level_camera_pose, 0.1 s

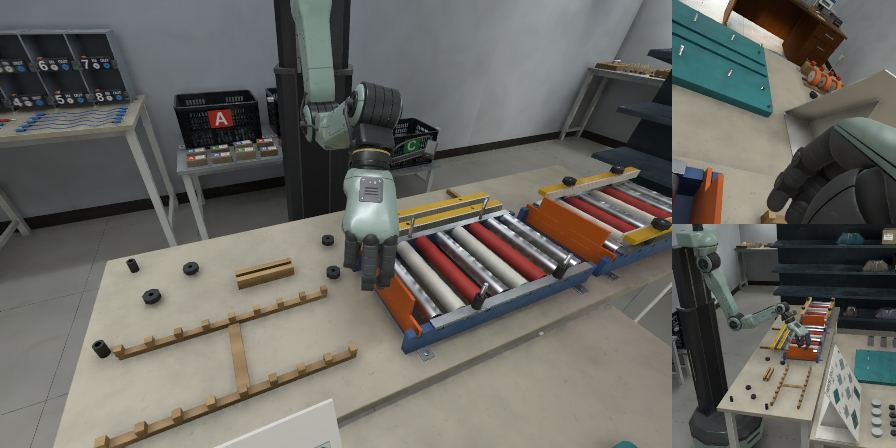R 70 358 361, 0 100 -4, -10 -4 -99, 26, tips 19 34 149, 31 79 150, 8 79 150, -13 48 79. Base. Camera 487, 1 59 81, 100 -2 0
R518589340500600496490496401026t500500500i500500500m500500500r500500500 B500500500

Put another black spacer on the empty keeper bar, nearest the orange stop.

R501591337500600496485496401026
